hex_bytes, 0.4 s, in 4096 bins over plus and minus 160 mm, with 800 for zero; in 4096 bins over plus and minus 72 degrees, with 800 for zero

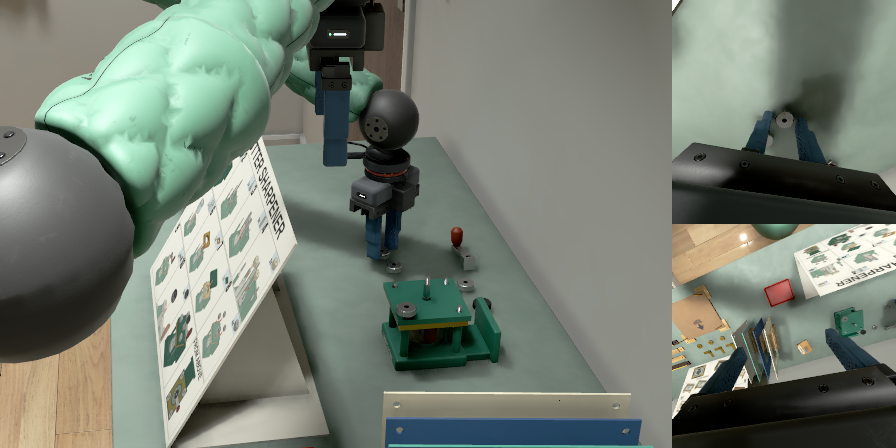R 4 402 960, 0 100 0, -7 0 100, 110. L 89 823 1499, 0 100 1, 65 -1 76, 33. Camera 845, 1 46 89, 100 -2 0

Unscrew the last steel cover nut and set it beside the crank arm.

8058027FD80080080000074373164E8027FC96AB25
